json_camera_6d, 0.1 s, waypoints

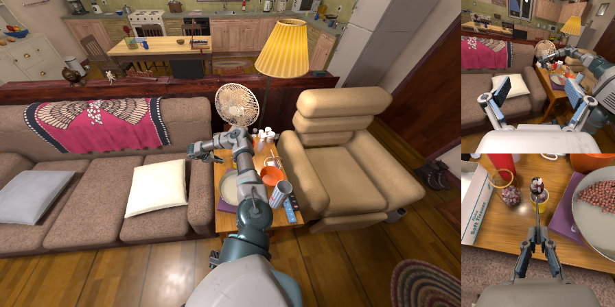R -65 48 1019, 68 29 68, 29 73 -61, 8. L -477 343 211, 25 -70 67, 96 8 -28, 96. Base. Head -72 50. Camera 915, 0 -64 -77
{"right": {"position": [-0.065, 0.048, 1.019], "rotation": [0.675, -0.613, -0.410, 0.295, 0.734, -0.612], "gripper": 0.008}, "left": {"position": [-0.477, 0.343, 0.211], "rotation": [-0.140, -0.713, -0.687, 0.958, 0.078, -0.276], "gripper": 0.096}, "base": [0.000, 0.000, 0.000], "head": [-1.259, 0.874]}

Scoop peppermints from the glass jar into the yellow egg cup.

{"right": {"position": [-0.066, 0.048, 1.018], "rotation": [0.808, -0.521, -0.275, 0.265, 0.738, -0.620], "gripper": 0.000}, "left": {"position": [-0.477, 0.343, 0.211], "rotation": [-0.138, -0.713, -0.687, 0.957, 0.082, -0.277], "gripper": 0.096}, "base": [0.000, 0.000, 0.001], "head": [-1.243, 0.873]}
